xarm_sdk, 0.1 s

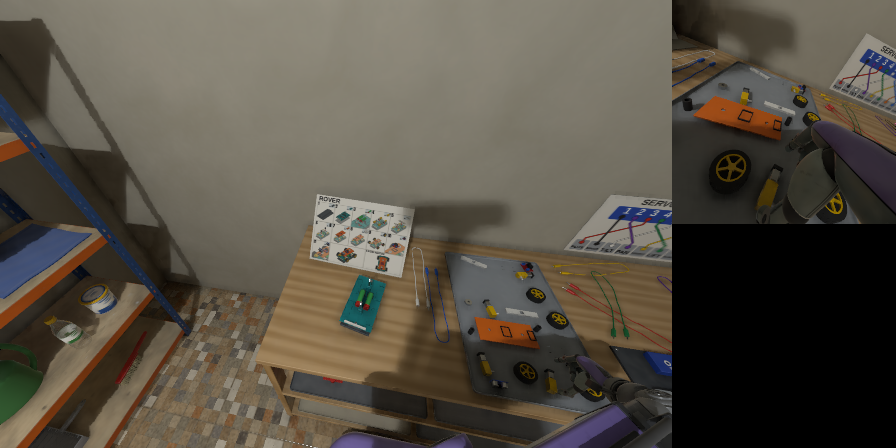R 412 -424 867, 9 25 -97, 95 -30 1, 49, tips 15 1 122, 15 94 121, 6 36 87, -8 31 79, -18 32 71. Base. Camera 45 183 1680, 75 13 -65, 17 -99 0
arm.set_servo_cartesian([412.3, -423.6, 867.1, 179.5, -15.2, 72.8])
arm.set_gripper_position(445)
arm.move_thumb(15.2, 1.1, 122.3)
arm.move_index(15.3, 93.6, 121.4)
arm.move_middle(5.9, 36.1, 86.6)
arm.move_ring(-8.4, 31.3, 78.6)
arm.move_little(-18.1, 32.0, 70.8)
base.move(0.0, 0.0, 0.0)

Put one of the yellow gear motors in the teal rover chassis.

arm.set_servo_cartesian([412.2, -424.0, 850.2, 179.5, -15.1, 72.8])
arm.move_thumb(15.3, 1.1, 122.3)
arm.move_index(15.2, 93.5, 121.6)
arm.move_middle(5.9, 36.2, 86.8)
arm.move_ring(-8.5, 30.7, 77.9)
arm.move_little(-17.6, 32.2, 71.2)
base.move(0.0, 0.2, 0.0)
